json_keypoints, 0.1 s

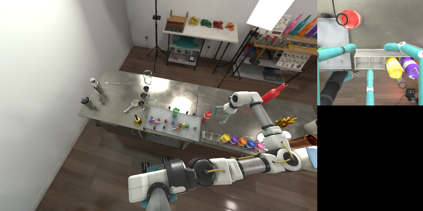R 352 -588 229, -1 0 -100, -82 -57 1, 67, tips 0 -40 199, 35 20 199, -34 20 200. Base. Camera 37 -26 1149, 49 -8 -87, -17 -98 -1
{"arm": {"points": [352.8, -587.8, 349.0, 387.4, -563.0, 228.8, 316.3, -612.6, 229.3], "thumb": [0.0, -39.5, 199.4], "index": [34.6, 19.7, 199.4], "middle": [-34.4, 19.9, 199.6]}, "base": [0.0, 0.0, 0.000]}

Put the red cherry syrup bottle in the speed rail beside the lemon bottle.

{"arm": {"points": [417.9, -569.0, 333.4, 453.6, -544.4, 213.4, 382.4, -594.2, 213.4], "thumb": [0.0, -39.1, 199.4], "index": [35.4, 20.4, 199.6], "middle": [-34.7, 19.9, 199.6]}, "base": [0.1, 0.0, 0.000]}
